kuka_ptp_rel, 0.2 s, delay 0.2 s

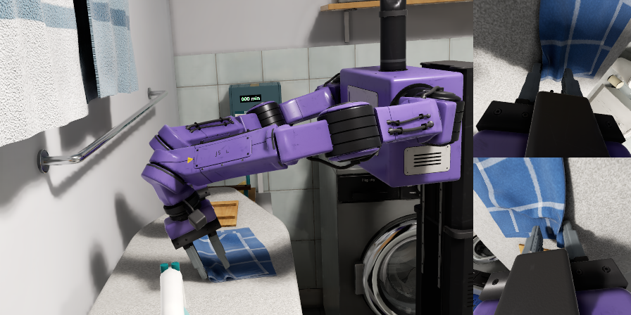R joints 79 -14 110 32 -60 -129 -1, 551 62 165, -24 -1 -97, 97 3 -24, 36. L joints 98 40 68 69 -30 -116 -23, 544 284 166, -34 -1 -94, -94 -3 34, 36. Torso joints 734. Base. Camera 615 1266 612, -13 -96 -23, -99 15 -7

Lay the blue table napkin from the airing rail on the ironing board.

R: PTP_REL {A1 0.61, A2 -0.72, A3 0.07, A4 -1.50, A5 0.10, A6 -0.07, A7 -0.65}
R: GRIP(66.5)
L: PTP_REL {A1 0.23, A2 -0.42, A3 -0.03, A4 -0.65, A5 0.55, A6 -0.48, A7 0.08}
L: GRIP(66.3)
